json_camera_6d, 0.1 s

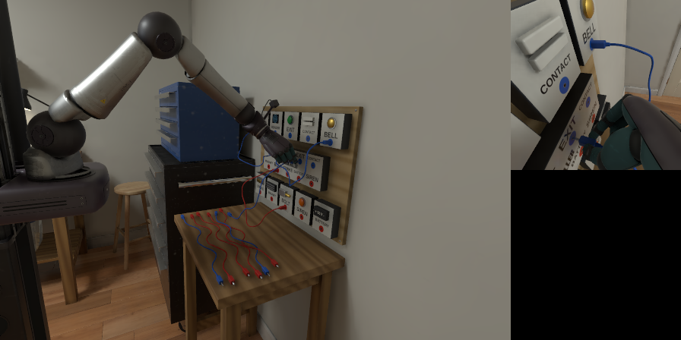R 131 -35 900, 51 64 58, 48 35 -81, 1, tips 17 34 124, 16 56 126, 7 45 62, -10 43 56, -22 42 51. Base. Camera 456, 4 -97 -23
{"arm": {"position": [0.131, -0.035, 0.900], "rotation": [0.717, -0.685, 0.131, 0.479, 0.347, -0.806], "gripper": 0.001, "thumb": [0.017, 0.034, 0.124], "index": [0.016, 0.056, 0.126], "middle": [0.007, 0.045, 0.062], "ring": [-0.010, 0.043, 0.056], "little": [-0.022, 0.042, 0.051]}, "base": [0.000, 0.000, 0.000]}

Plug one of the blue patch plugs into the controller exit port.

{"arm": {"position": [0.136, -0.033, 0.903], "rotation": [0.716, -0.686, 0.132, 0.480, 0.346, -0.806], "gripper": 0.000, "thumb": [0.018, 0.044, 0.121], "index": [0.018, 0.045, 0.122], "middle": [0.007, 0.045, 0.062], "ring": [-0.010, 0.044, 0.055], "little": [-0.021, 0.042, 0.051]}, "base": [0.000, 0.000, 0.000]}
